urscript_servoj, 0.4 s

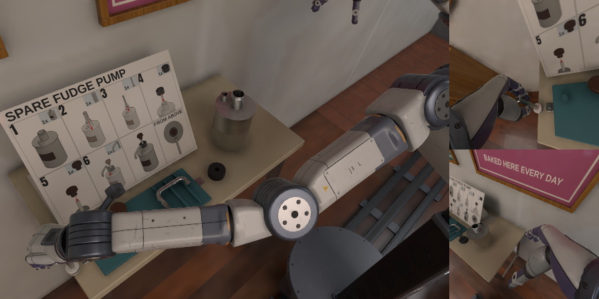R joints 83 9 -59 95 77 -80 54, 476 149 356, -33 32 -89, 80 60 -8, 96, tips 15 -12 123, 21 106 124, 4 106 125, -13 107 122, -28 104 102. L joints -36 61 78 36 64 -59 -33, 100 924 81, 0 0 -100, -60 -80 0, 8, tips 15 -36 125, 23 -60 125, 6 -59 125, -10 -40 66, -21 -39 60. Torso joints 706. Base. Camera -247 801 796, 57 -31 -76, -34 -93 13
servoj([1.4416, 0.1562, -1.0360, 1.6511, 1.3396, -1.3880, 0.9473]) # right
rq_move(0) # right
set_thumb([0.015, -0.012, 0.123]) # right
set_index([0.021, 0.106, 0.124]) # right
set_middle([0.004, 0.106, 0.125]) # right
set_ring([-0.013, 0.107, 0.122]) # right
set_little([-0.028, 0.104, 0.102]) # right
servoj([-0.6204, 1.0609, 1.3667, 0.6370, 1.1194, -1.0288, -0.5689]) # left
rq_move(233) # left
set_thumb([0.015, -0.036, 0.125]) # left
set_index([0.023, -0.060, 0.125]) # left
set_middle([0.006, -0.059, 0.125]) # left
set_ring([-0.010, -0.040, 0.066]) # left
set_little([-0.021, -0.039, 0.060]) # left
set_torso([0.706])
set_base([0.000, 0.000, 0.0000])

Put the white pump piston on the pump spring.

servoj([-0.6198, 1.0618, 1.3663, 0.6353, 1.1195, -1.0287, -0.5695]) # left
rq_move(254) # left
set_thumb([0.016, -0.044, 0.122]) # left
set_index([0.024, -0.056, 0.125]) # left
set_middle([0.006, -0.055, 0.124]) # left
set_base([0.000, 0.000, -0.0002])
